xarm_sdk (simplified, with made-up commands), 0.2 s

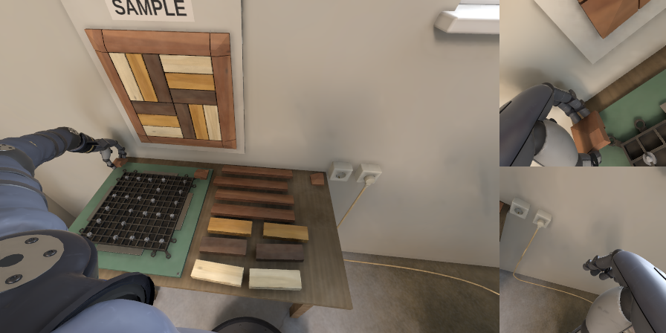R 380 -360 386, 0 0 -100, 100 0 0, 96, tips 15 -12 123, 21 106 124, 4 106 125, -13 107 122, -28 104 102. L 438 771 58, -3 -1 -100, -95 -31 3, 45, tips 15 -17 124, 24 -77 126, 6 -77 125, -10 -42 58, -22 -41 52. Base. Head 24 47. Camera 123 32 655, 62 28 -73, 41 -91 0
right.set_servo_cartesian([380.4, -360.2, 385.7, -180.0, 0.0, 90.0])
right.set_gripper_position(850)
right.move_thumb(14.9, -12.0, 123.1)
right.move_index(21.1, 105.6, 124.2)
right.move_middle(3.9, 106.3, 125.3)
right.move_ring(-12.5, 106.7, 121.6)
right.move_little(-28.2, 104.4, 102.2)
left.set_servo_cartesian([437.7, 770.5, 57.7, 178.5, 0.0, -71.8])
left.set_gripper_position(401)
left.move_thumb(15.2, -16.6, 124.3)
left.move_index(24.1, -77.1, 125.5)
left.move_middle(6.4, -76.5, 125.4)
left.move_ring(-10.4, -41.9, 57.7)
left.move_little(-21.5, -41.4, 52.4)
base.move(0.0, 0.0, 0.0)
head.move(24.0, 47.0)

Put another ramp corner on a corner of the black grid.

right.set_servo_cartesian([380.6, -360.4, 385.6, -180.0, 0.0, 90.0])
left.set_servo_cartesian([439.2, 770.3, 44.5, 178.9, 0.6, -72.8])
left.set_gripper_position(269)
left.move_thumb(15.8, -24.5, 123.0)
left.move_index(23.8, -74.5, 125.3)
left.move_middle(6.2, -71.9, 124.2)
left.move_ring(-10.7, -42.2, 57.4)
left.move_little(-20.3, -40.5, 53.1)
